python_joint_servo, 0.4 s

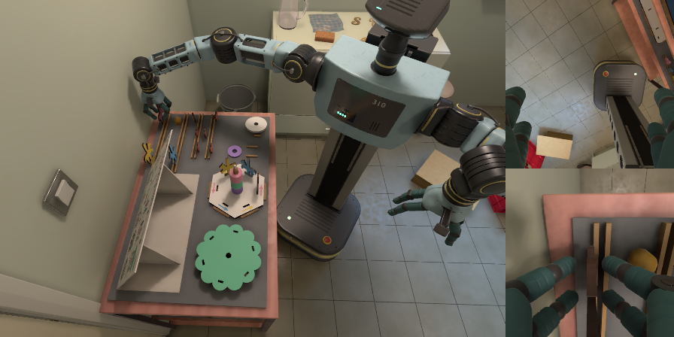R joints 9 87 -19 50 -86 80 19, 315 -721 66, 0 0 -100, -52 85 0, 22, tips 18 -19 131, 19 19 131, -19 19 131, -19 -19 131. L joints 112 68 -80 122 -66 111 -31, 356 252 307, 0 0 -100, 0 -100 0, 112, tips 19 66 131, 19 -66 131, -19 -66 131, -19 66 131. Torso joints 730. Base. Camera 790 59 936, -45 -30 -84, -55 83 0
right.servo_j([0.157, 1.515, -0.339, 0.879, -1.499, 1.398, 0.336])
right.gripper.move(0.022)
right.move_thumb(0.018, -0.019, 0.131)
right.move_index(0.019, 0.019, 0.131)
right.move_middle(-0.019, 0.019, 0.131)
right.move_ring(-0.019, -0.019, 0.131)
left.servo_j([1.947, 1.190, -1.394, 2.130, -1.152, 1.930, -0.542])
left.gripper.move(0.112)
left.move_thumb(0.019, 0.066, 0.131)
left.move_index(0.019, -0.066, 0.131)
left.move_middle(-0.019, -0.066, 0.131)
left.move_ring(-0.019, 0.066, 0.131)
torso.move(0.730)
base.move(0.000, 0.000, 0.000)

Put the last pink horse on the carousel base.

right.servo_j([0.164, 1.508, -0.337, 0.876, -1.509, 1.400, 0.336])
right.gripper.move(0.008)
right.move_thumb(0.018, -0.010, 0.131)
right.move_index(0.019, 0.012, 0.131)
right.move_middle(-0.019, 0.011, 0.131)
right.move_ring(-0.019, -0.011, 0.131)
